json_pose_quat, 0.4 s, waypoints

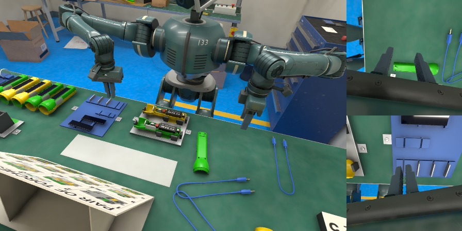R 344 -257 91, 0 0 -100, 27 -96 0, 7. L 369 271 134, 0 0 -100, 100 1 0, 44. Base. Camera 894 137 571, -72 -16 -67, -27 96 6
{"right": {"position": [0.344, -0.257, 0.091], "rotation": [0.001, 0.991, 0.135, 0.002], "gripper": 0.007}, "left": {"position": [0.369, 0.271, 0.134], "rotation": [0.003, 0.704, 0.710, 0.000], "gripper": 0.044}, "base": [0.000, 0.000, 0.000]}

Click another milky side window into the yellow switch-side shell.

{"right": {"position": [0.327, -0.299, 0.057], "rotation": [0.001, 1.000, 0.002, 0.000], "gripper": 0.009}, "left": {"position": [0.369, 0.272, 0.134], "rotation": [0.002, 0.704, 0.710, 0.001]}}
